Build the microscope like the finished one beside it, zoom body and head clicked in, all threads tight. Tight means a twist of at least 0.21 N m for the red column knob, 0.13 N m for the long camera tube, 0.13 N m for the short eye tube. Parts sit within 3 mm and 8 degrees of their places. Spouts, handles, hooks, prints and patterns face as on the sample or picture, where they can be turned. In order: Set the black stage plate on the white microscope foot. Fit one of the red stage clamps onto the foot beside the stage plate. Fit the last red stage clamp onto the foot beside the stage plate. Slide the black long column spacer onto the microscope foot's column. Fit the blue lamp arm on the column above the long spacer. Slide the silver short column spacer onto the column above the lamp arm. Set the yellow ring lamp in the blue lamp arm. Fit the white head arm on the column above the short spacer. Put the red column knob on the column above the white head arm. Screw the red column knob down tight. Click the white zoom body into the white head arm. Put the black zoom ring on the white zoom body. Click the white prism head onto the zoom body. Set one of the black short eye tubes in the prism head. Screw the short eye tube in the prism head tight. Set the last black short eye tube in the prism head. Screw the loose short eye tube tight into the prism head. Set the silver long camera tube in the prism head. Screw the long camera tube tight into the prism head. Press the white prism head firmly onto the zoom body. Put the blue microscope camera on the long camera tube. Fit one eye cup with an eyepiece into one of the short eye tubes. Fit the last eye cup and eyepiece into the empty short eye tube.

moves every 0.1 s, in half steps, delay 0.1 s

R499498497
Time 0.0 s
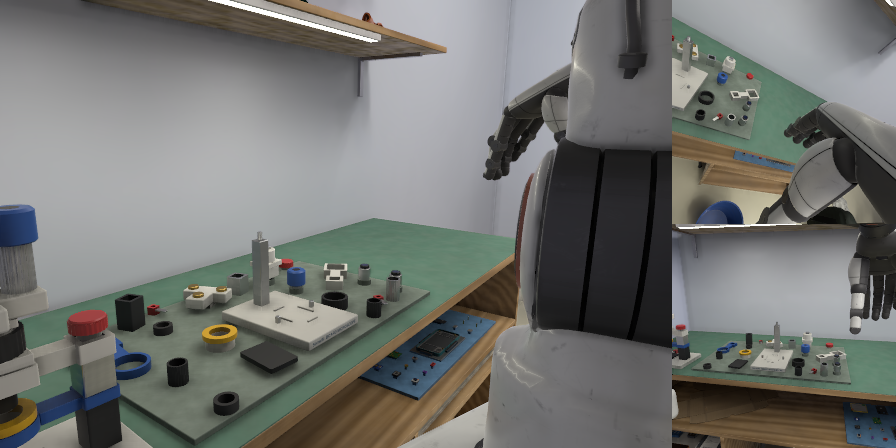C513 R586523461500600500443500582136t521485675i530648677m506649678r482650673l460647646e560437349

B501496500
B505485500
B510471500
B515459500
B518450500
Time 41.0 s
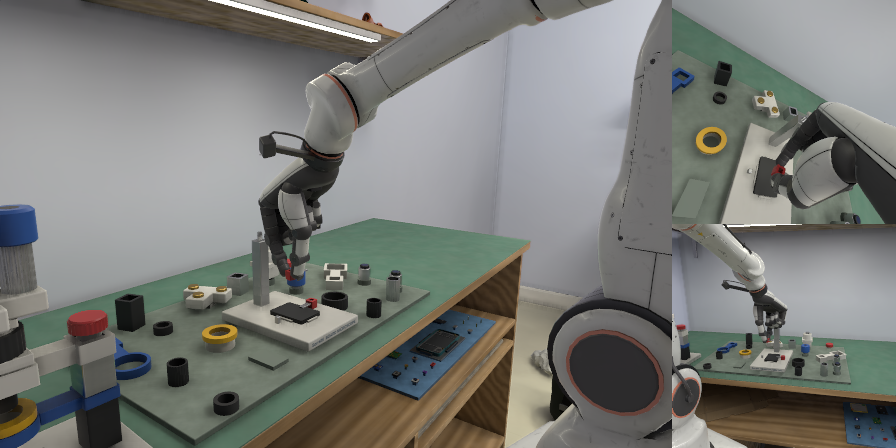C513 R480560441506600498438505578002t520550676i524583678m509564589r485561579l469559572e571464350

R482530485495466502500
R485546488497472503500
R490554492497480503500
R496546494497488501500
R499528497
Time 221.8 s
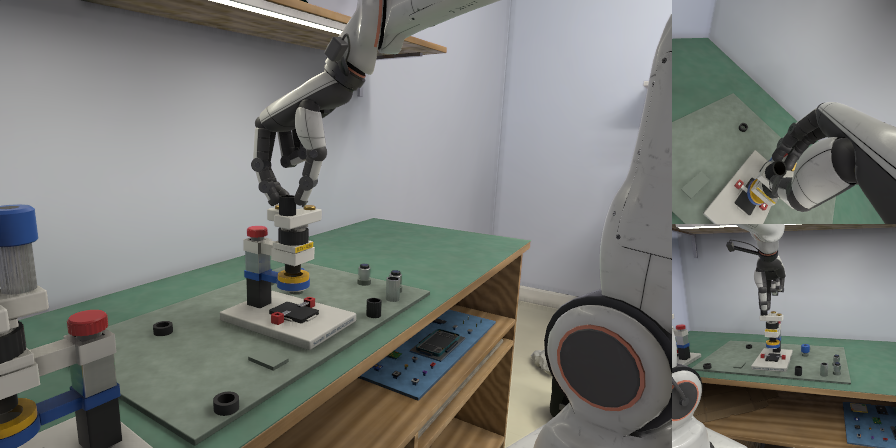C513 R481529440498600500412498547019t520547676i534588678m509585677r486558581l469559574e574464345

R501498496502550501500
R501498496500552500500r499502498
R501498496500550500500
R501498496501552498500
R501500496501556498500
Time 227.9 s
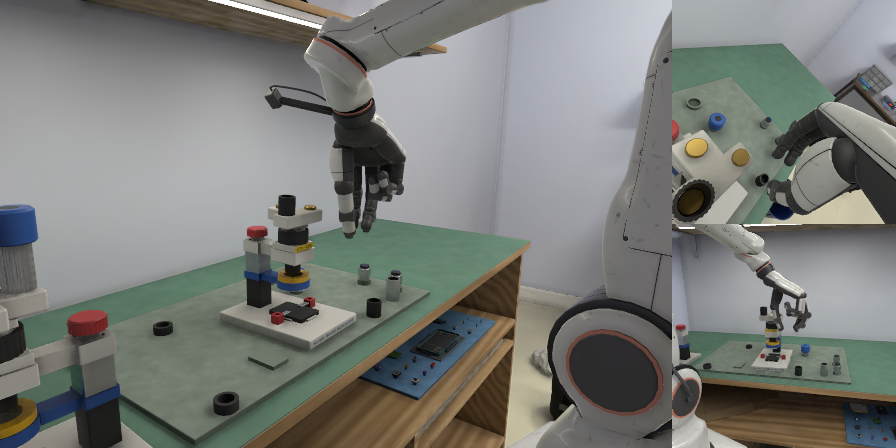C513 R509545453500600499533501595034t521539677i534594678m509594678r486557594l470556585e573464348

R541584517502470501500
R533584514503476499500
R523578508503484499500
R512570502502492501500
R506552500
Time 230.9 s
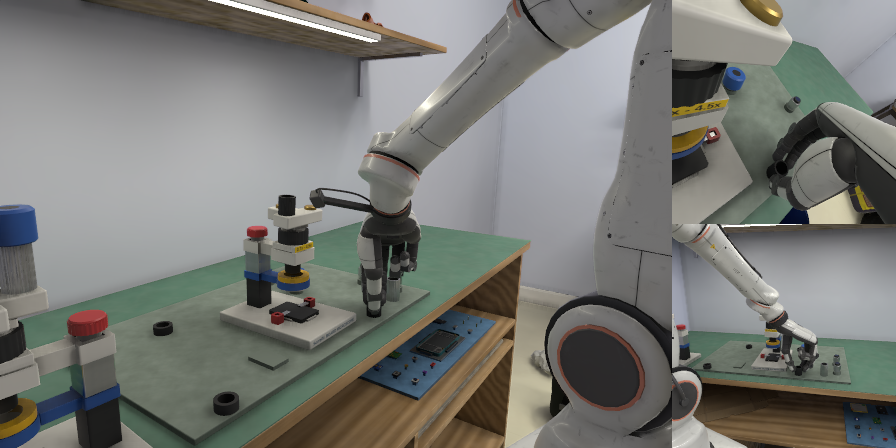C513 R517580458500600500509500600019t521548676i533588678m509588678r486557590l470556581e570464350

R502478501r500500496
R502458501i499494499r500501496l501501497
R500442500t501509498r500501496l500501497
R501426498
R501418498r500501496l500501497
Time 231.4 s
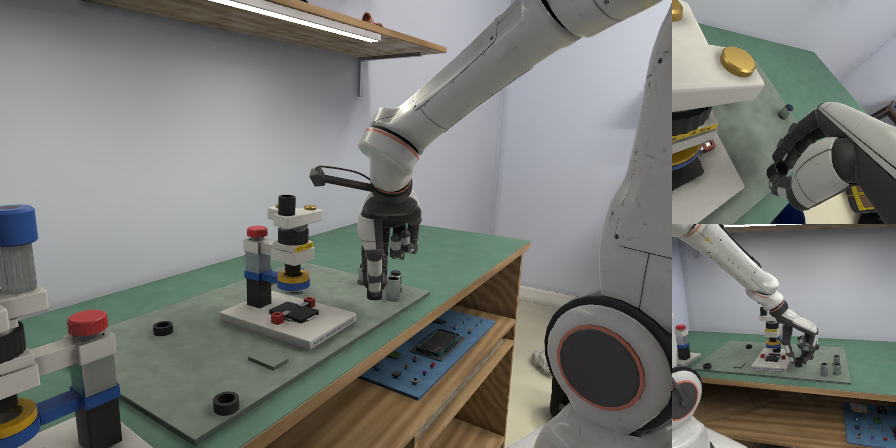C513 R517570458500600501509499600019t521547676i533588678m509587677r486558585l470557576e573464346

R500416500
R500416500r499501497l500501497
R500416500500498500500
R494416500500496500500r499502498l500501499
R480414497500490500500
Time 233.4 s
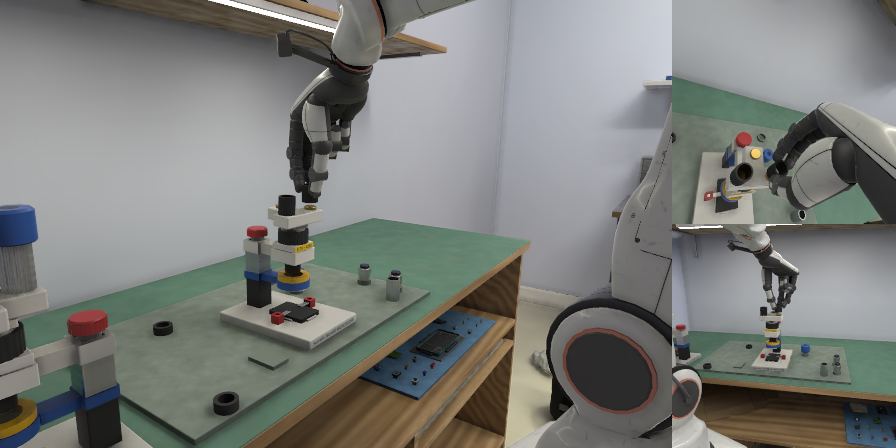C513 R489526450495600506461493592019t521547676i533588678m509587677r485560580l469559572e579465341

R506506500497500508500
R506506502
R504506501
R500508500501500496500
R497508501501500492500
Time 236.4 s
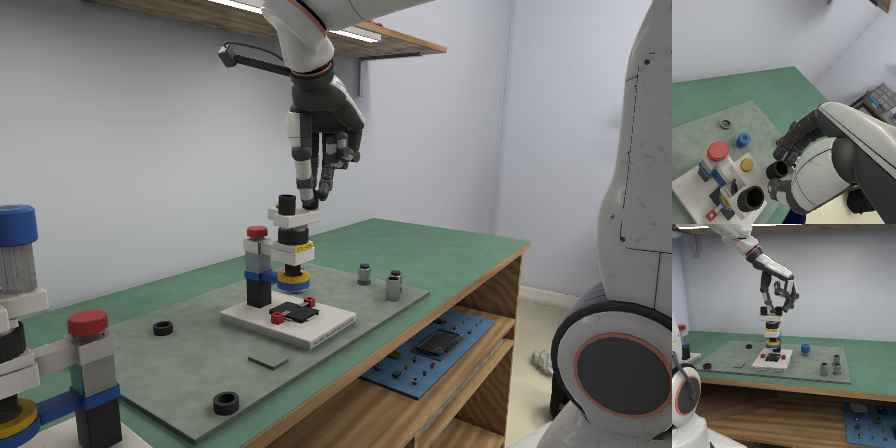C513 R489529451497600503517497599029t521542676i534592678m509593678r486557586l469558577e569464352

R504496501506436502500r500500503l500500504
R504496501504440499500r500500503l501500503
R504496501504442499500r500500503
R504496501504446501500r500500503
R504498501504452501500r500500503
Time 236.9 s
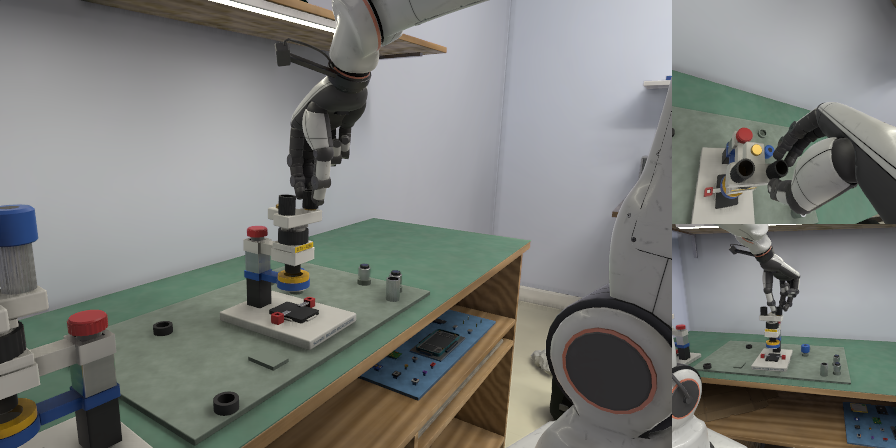C513 R489529451497600504457495590030t521541676i534592678m509593678r486557591l470556584e577465342

R503498503504454501500
R501498503502452501500
R501498503502450501500
R501498503502448501500
R501496503502450501500
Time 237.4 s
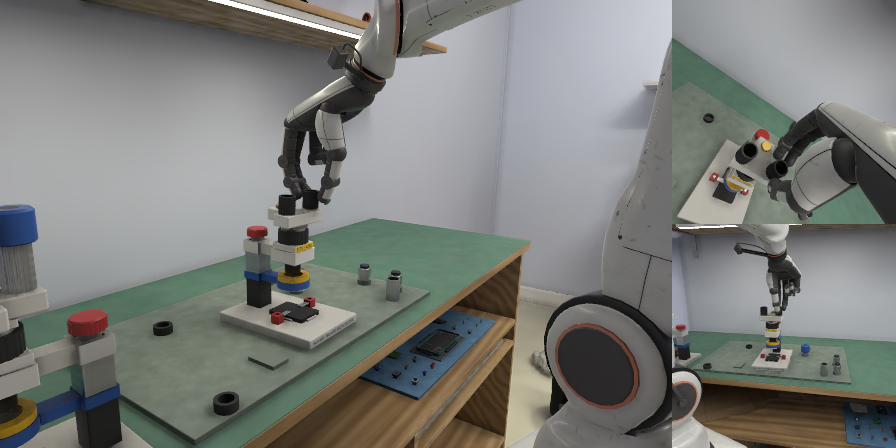C513 R490529451496600505421494561030t521541676i534592678m509593678r486557593l470556584e574465343

R501498503502448501500
R501498503503440499500
R501500503503436499500
R500500500501432498500
R500498500501424496500
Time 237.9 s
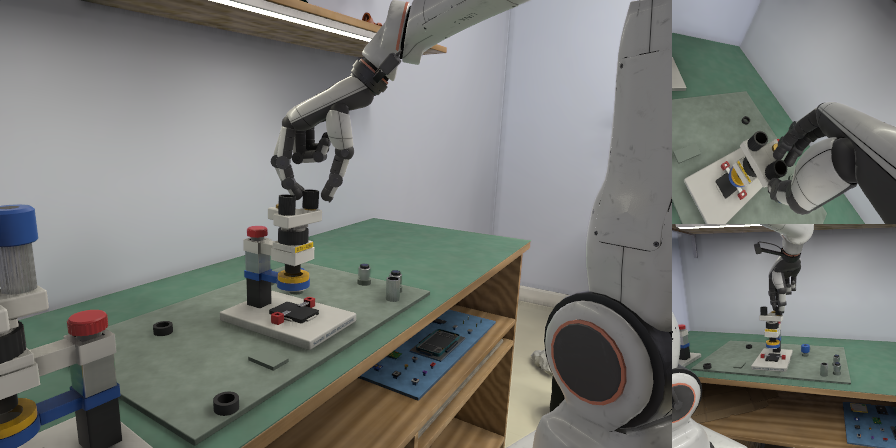C513 R490529452495600506401495509030t521541676i534592678m509593678r486557593l470556584e568464354

R499498502501418496500
R499500502501416496500t501504500i500495500m500495500
R499500502502416494500
R498500499500426494500t500504500i500495500m500495500
R500500500497456497500t500499500i500499500m500501500
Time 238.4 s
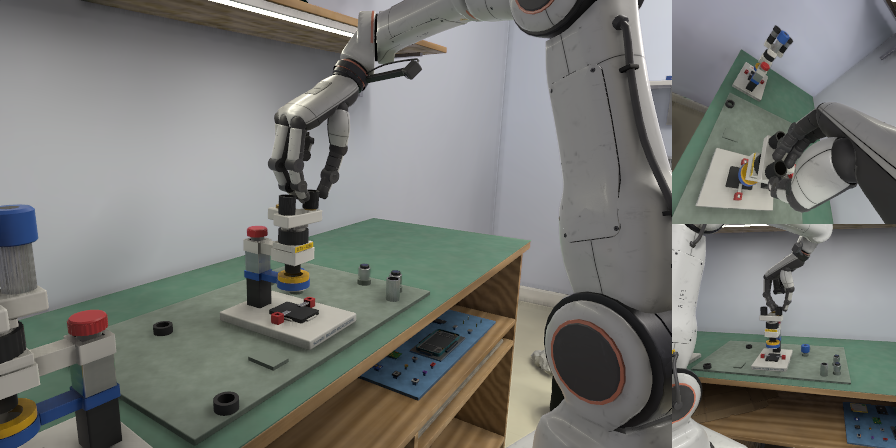C513 R489528452494600507423500436023t521545676i534589678m509588678r486557593l470556584e558468377

R500500500496494499500t500503499i499497499m500500499r500500499l500500499
R504500499496538499500t501507498i499496499m500498499r500500496l500500496
R505500498496570501500l501501496
R505498498496582505500t501507498r500500496l501501496
R505498498498586506500i499495498m500498499r500500496l501501497
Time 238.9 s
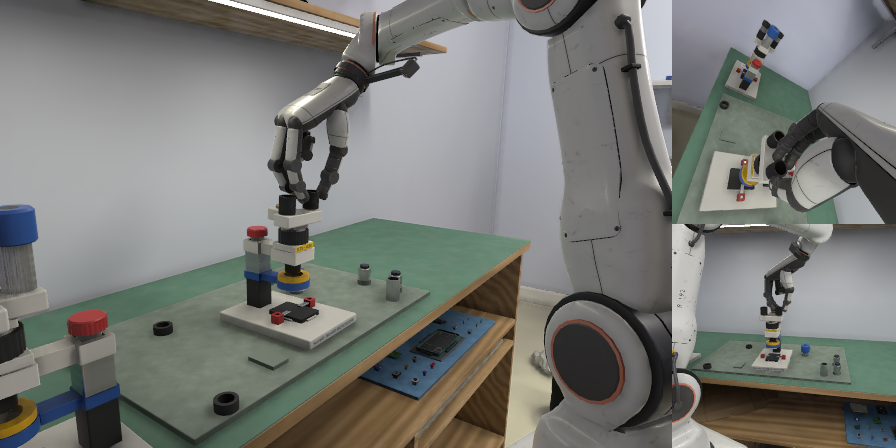C513 R489529452496600504410498456020t521546676i534588678m509586677r486557590l470557581e558467376

R505498498498586506500r500500496l501501497
R504498495501578504500t502507498i499493498m500497499r500501496l500501497
R504498495501570504500t502507499r500501496l500501497
R503496497501566504500
R503498497501560503500r499501496l500501497
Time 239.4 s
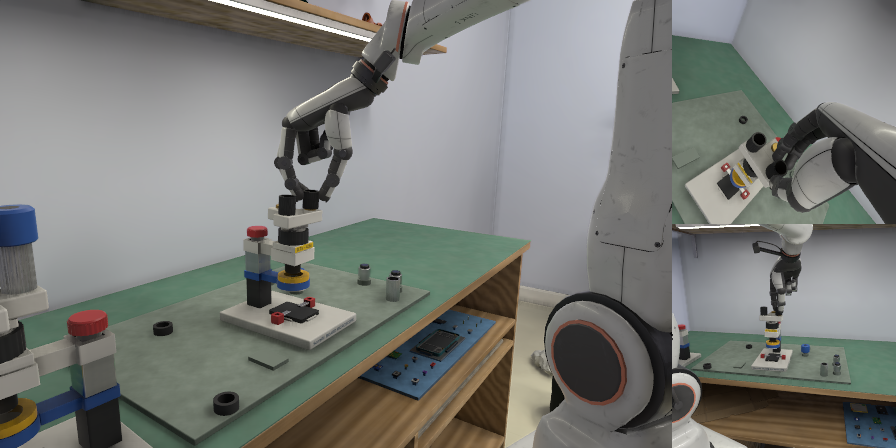C513 R490529452495600503404495528019t520547676i534588678m509586677r486558584l470558575e568464353

R503498497501556503500
R501498496499552502500
R501498496499550502500t503507498r500502499l500500499
R501498496499550502500
R501498496499548502500
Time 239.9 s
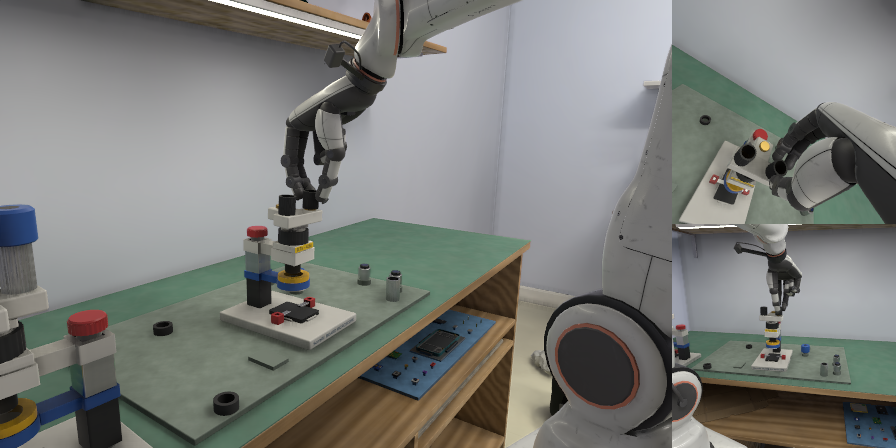C513 R490529451495600503431494572019t521547676i534588678m509586677r486559580l469559573e575465342

R501500496500546500500r499502499
R501500496500548500500
R501498498500552500500
R501498498497556501500
R499500497497560501500
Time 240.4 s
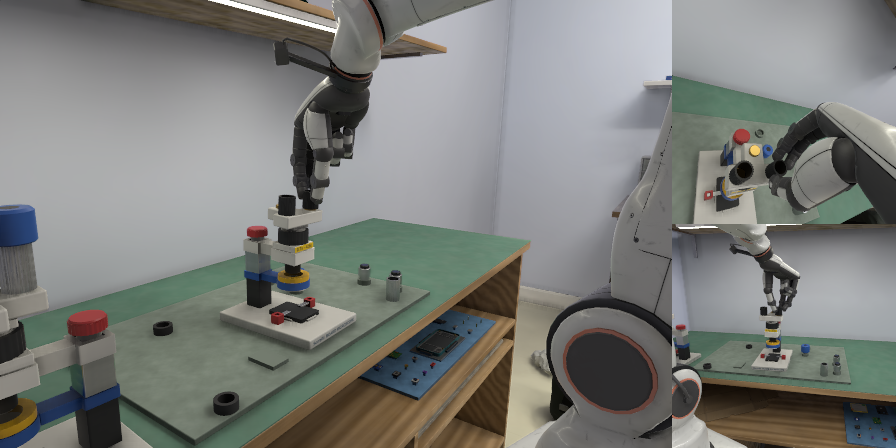C513 R490529451494600504472494596019t522547676i534589678m509585677r485561579l469559572e578465342

R499500497498564499500
R499498497497578501500
R498500499495590502500
R498500499493596502500
R498500499494594500500
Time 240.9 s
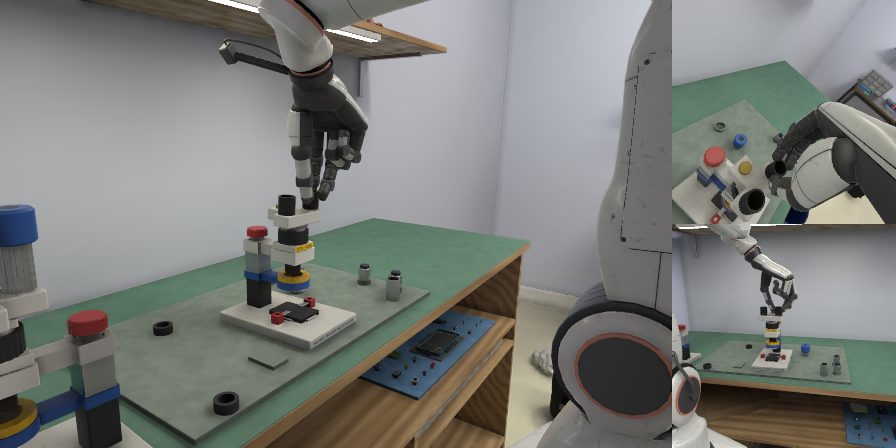C513 R489529450493600505544498590019t522547676i534588678m509585677r485561579l469559572e569464352

R498500499494592500500
R498500499493590502500
R497500501496572501500t500504499i500497499m500499500
R500500500496534499500t500501500i500499500m500500501
Rt501499500i500501500m500501500
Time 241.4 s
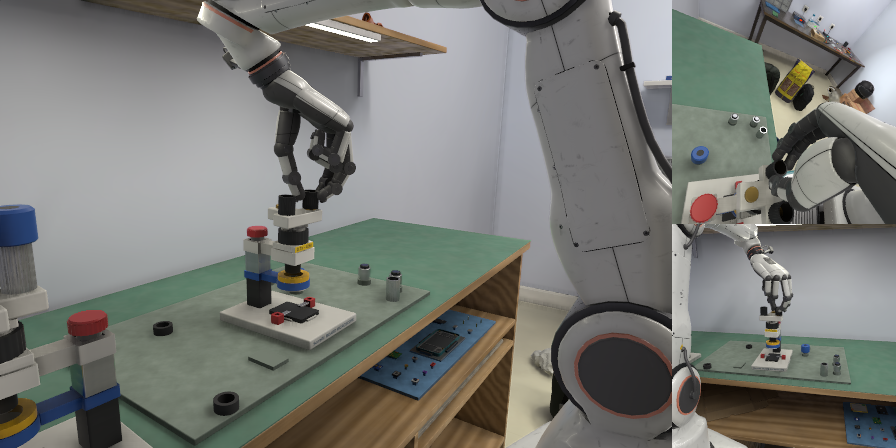C513 R488529450495600506594503535019t521547676i534589678m509585677r485561579l469559572e547468368

Rt501498500i500502500m500502500
R502500501501480498500t500498500i500502500m500503500
R504498499503442497500t500497500i500503500m500503500
R507496498505416498500
R505494498504408499500m500502500r500498503l501498503
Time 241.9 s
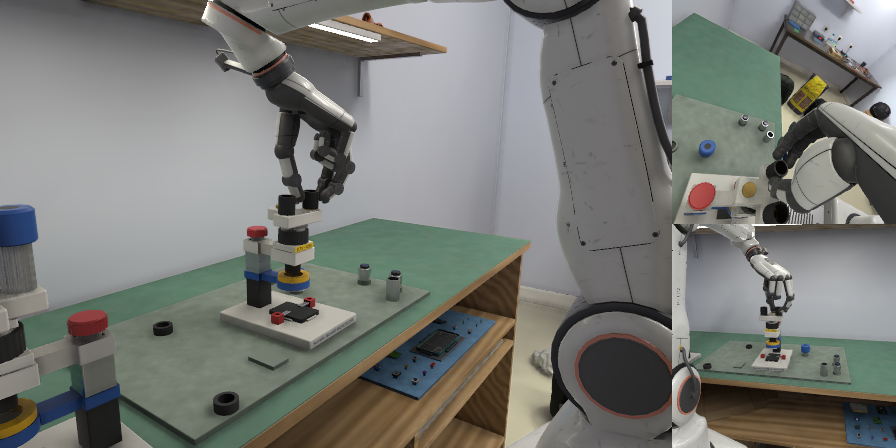C513 R489529450496600504581501559026t521543676i534592678m509588677r485561579l469559572e550467366

R504496499505404498500t500499500m500503500r501496505l501497504
R504496499507404498500i500499500m500503501r500497509l501498507
R503496497506406500500r500499508l501499504
R504496499506418500500t500499501r500500506
R504496501506430500500l500500502
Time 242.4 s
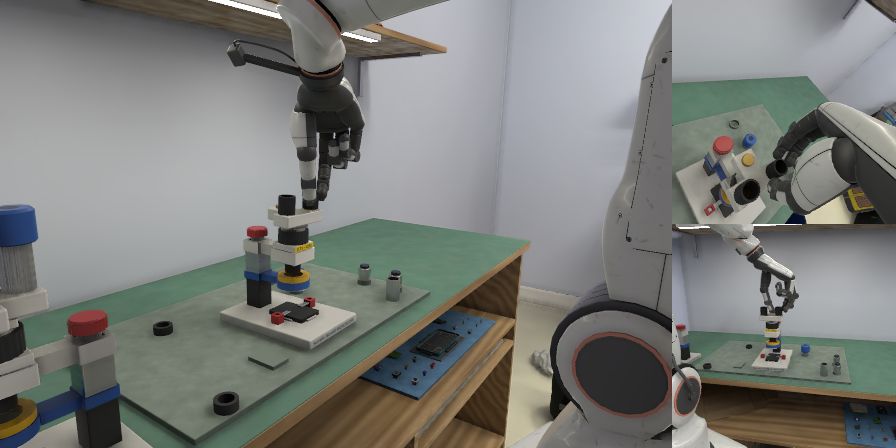C513 R489529450497600503504497600029t521542676i534592678m509592678r486558589l469556579e572464349

R503496499504440501500r500500503l500500502
R503496499504444501500r500500503l500500502
R504496501504448501500l501500502
R503498503504450501500l501500502
R501498503504450501500l501500502
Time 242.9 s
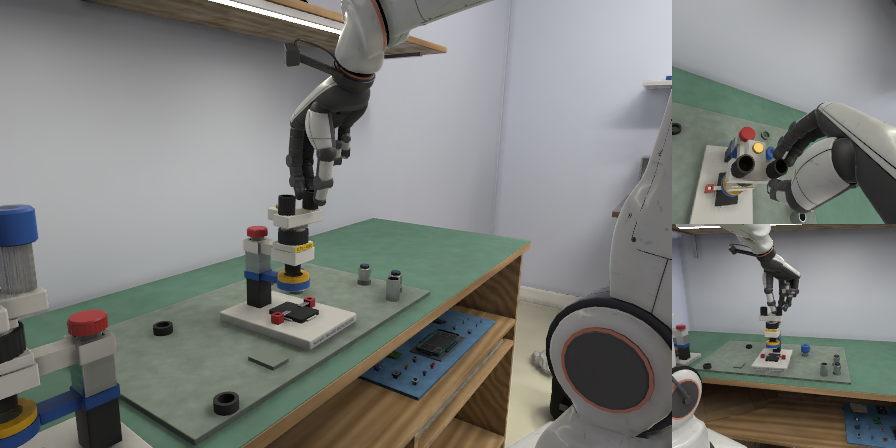C513 R490529451497600504451495587030t521541677i534592679m509592678r486558593l469556582e578465341

R501498503502452501500l500500502
R501498503502450501500
R501498503502450501500
R502496501502450501500
R501496503502448501500
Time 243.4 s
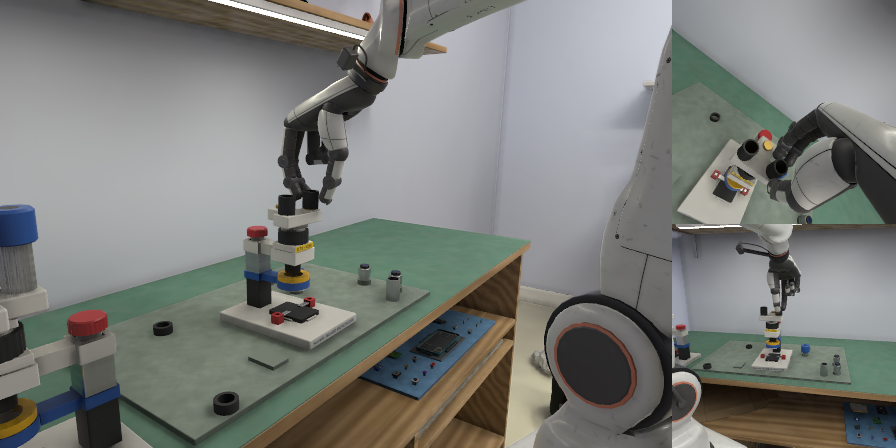C513 R490529451496600505416494554030t521541677i534592679m509592678r486558594l469556584e574464343

R499498502503442499500
R499500502501438498500
R499500502501432498500
R499498502501424498500
R499498502501418496500
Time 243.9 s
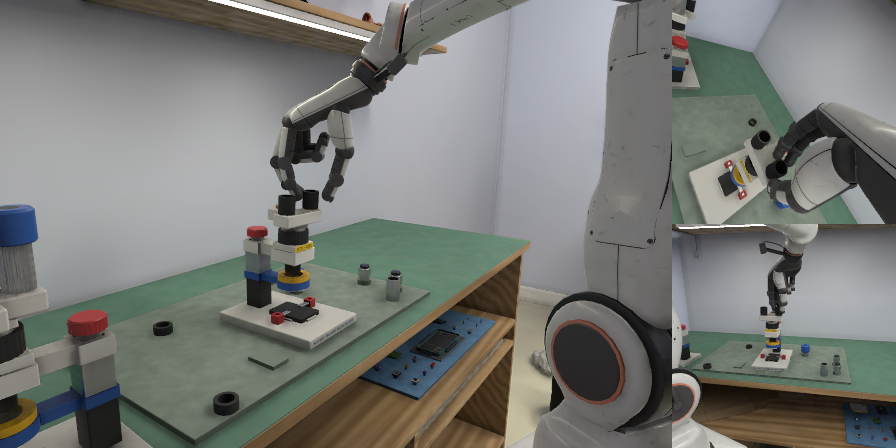C513 R490529452495600506400495498030t521541677i534592679m509592678r486558594l469556584e567464357

R499500502501414496500t500506500i499493500m500495500
R498500499501416496500
R498500499500422494500m500495500
R498500499499450496500t500502499i500497499m500500499
Rt500506498i500496498m500499499r500500497l501500498
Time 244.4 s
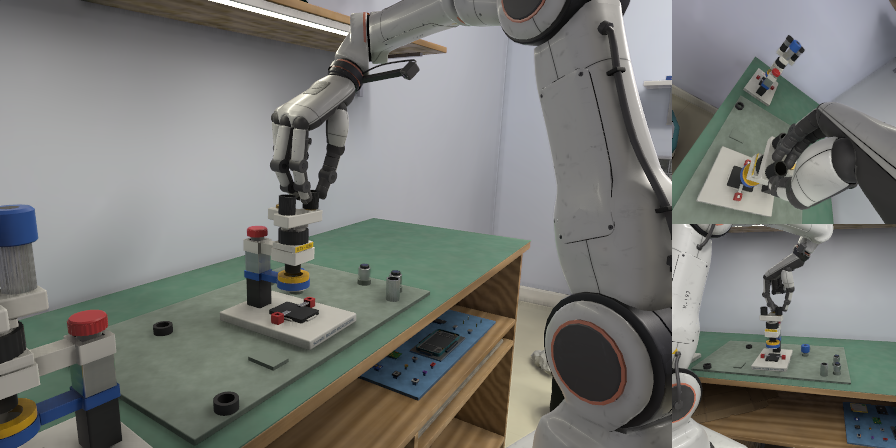C513 R489529452494600506429500430021t521545677i534588679m509587678r486558594l469556584e556469380

Rt500508497r500500496l501501496
Rt501509497i499496498m500498499r500500496
R501498498498500499500t501507498r500500496l501501496
Rt501505499i499496499m500499500r500500496l501501497
R503498499500516500500r500500496l501501497
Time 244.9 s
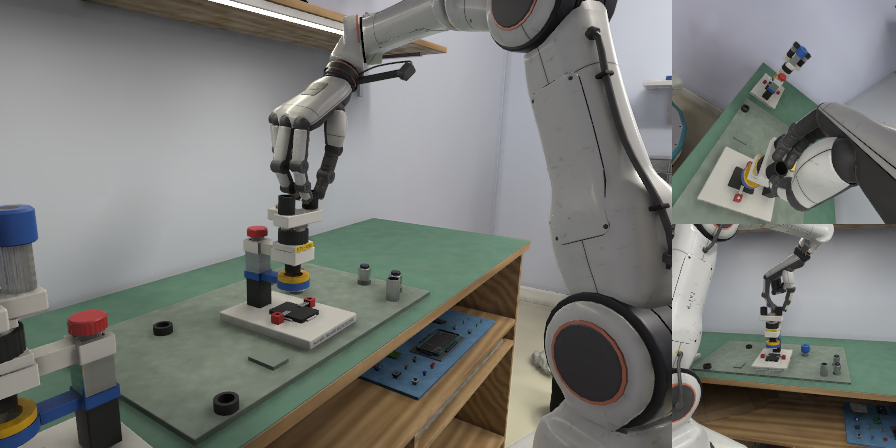C513 R489529452495600505432500427019t521547676i534588678m509587677r486557588l470557579e554470383

R504498499497550501500r500501496l500501497
R505498498497574503500r500501496l500501497
R505496498498584506500t501507499m500498499r499501496l500501497
R505498498498586506500t501508498i499495499r499501497l500501497
R505498498498582506500m499497499r499501497
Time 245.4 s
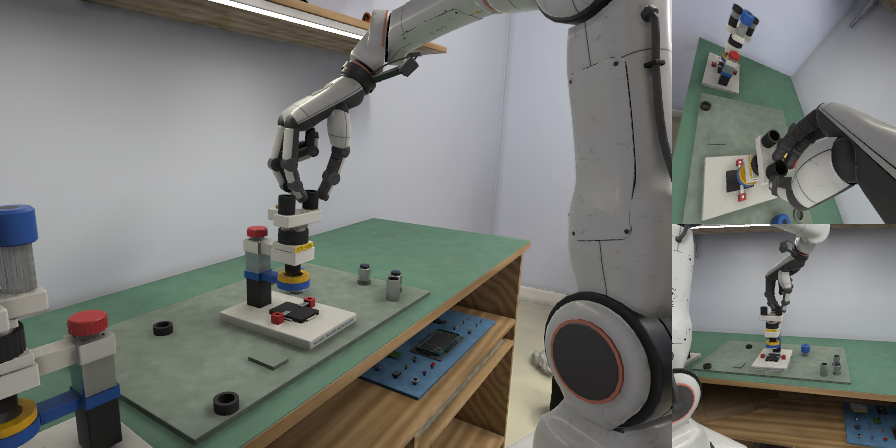C513 R489529452496600504403497476019t521547676i534588678m509587677r486558582l470559574e561466370

R503496497501574504500t501509498i499493498m499496499r500502498
R503496497501570504500l500500499
R503498497501564504500t502508498r500502499
R503498497501558503500
R503498497502552501500
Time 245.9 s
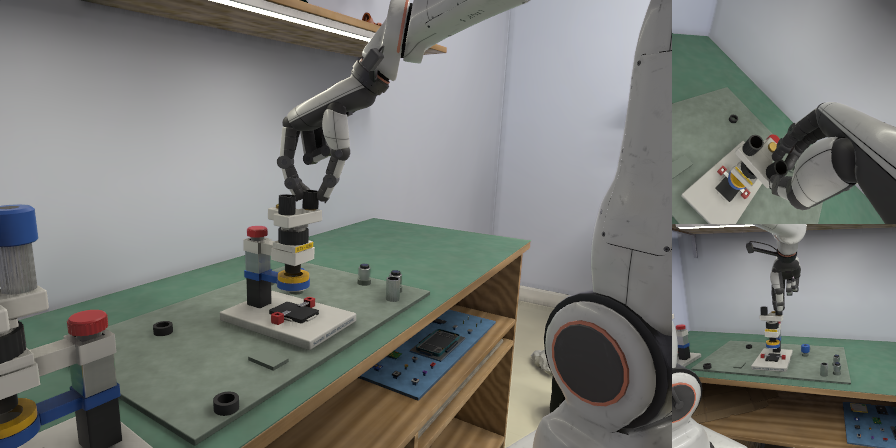C513 R490529452495600503409494542019t521547676i534588678m508587677r486561580l469560572e570464349

R503498497499552502500
R503498497499550502500
R501498496500550500500
R501498496500548500500
R503498499499546502500
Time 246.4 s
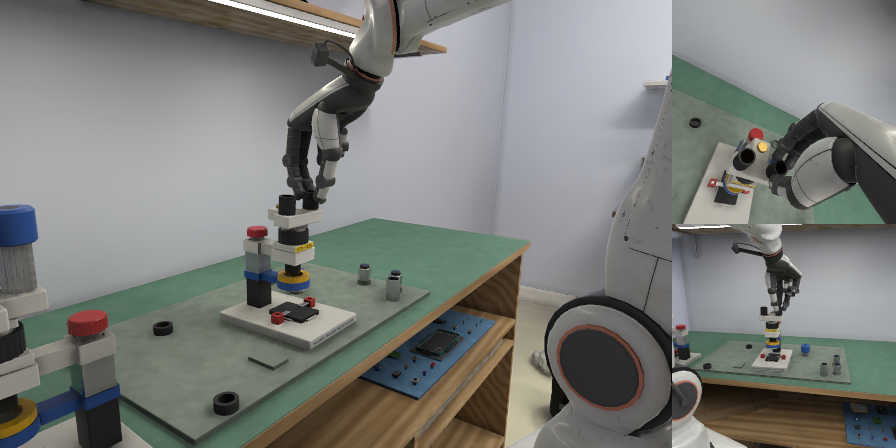C513 R490529451495600504440494580018t522548676i534588678m508587677r486561579l469560572e576465341

R503498499499548502500
R501498496500552500500
R501498496498556499500
R501498498498558499500
R500498500497566501500
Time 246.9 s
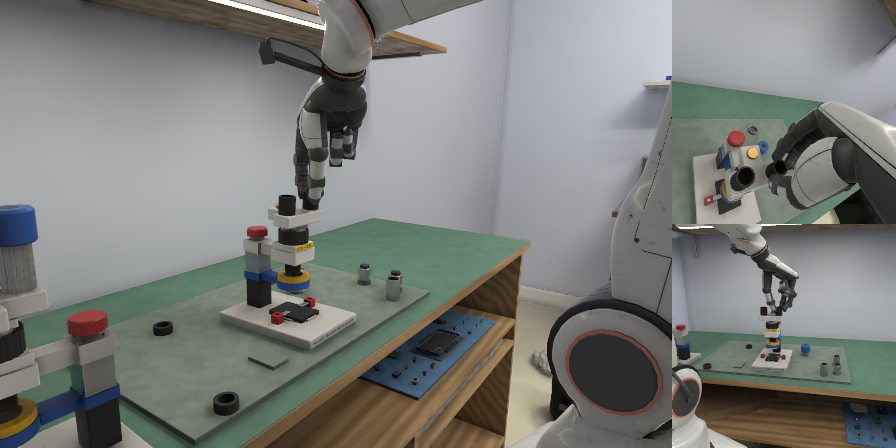C513 R490529451494600504486495599018t522548676i534588678m508586677r486561579l469560572e578465343

R501498498495580502500
R501498498495592502500
R498498499496592501500
R498498499494592500500t499508498i498492498m500497498
R500500500493592502500
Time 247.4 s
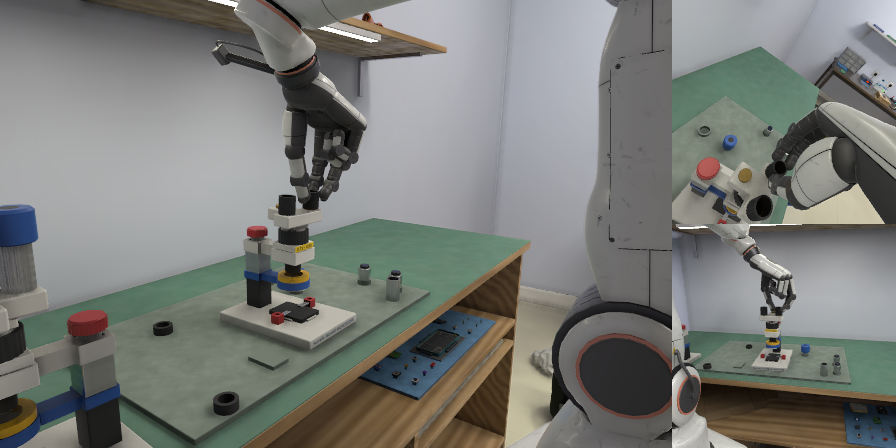C513 R489528450494600506562499578018t522547676i534588678m508586677r486561579l469560572e563464356

R500500500493590502500t499507498i498493498m500498499
R500500500493560502500t500503499i500498499m500499500
R503500499496522501500t501500500i500501500m500501501
Rt502499500i500502500m500501500
R503500499498496499500t501499500i500502500m500502500
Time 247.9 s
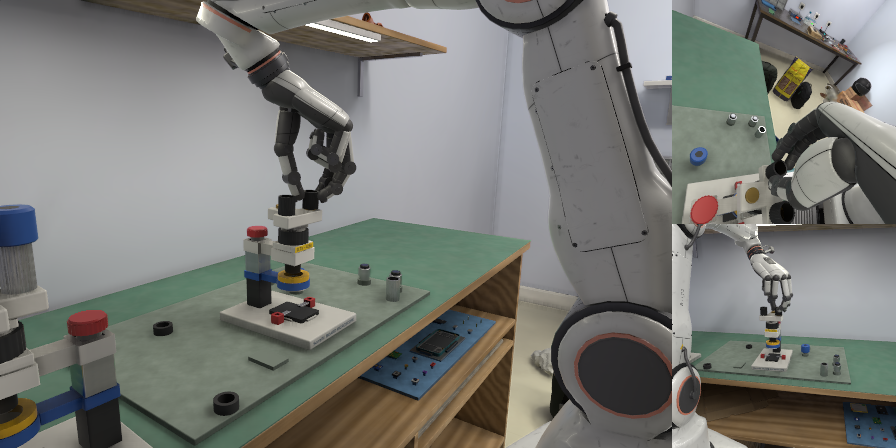C513 R489529450495600506594503535020t522546677i534589679m508586677r486561579l469560572e546468369

R504500501499466497500t500498500i500503500m500503500
R504498499501432496500t500496500i500504500m500504500
R505496498505412498500
R505496498505406498500r500500501l500500501
R505496498505406498500i500500499m500501501r500499502l500499502
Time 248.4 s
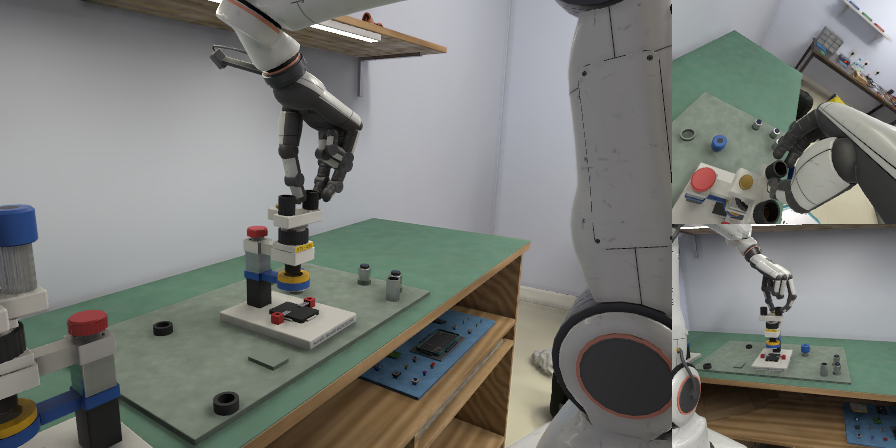C513 R489529450496600504564500577029t522541677i534593679m508590677r486561579l469559572e556465361

R504498499506400500500t499500500i500499500r500497509l501497507
R504496499506406500500m501501501r500498506l501498505
R504496499506422500500r500496506l501498507
R502496501506434502500r500498505l501499506
R502498501504442501500l501498504
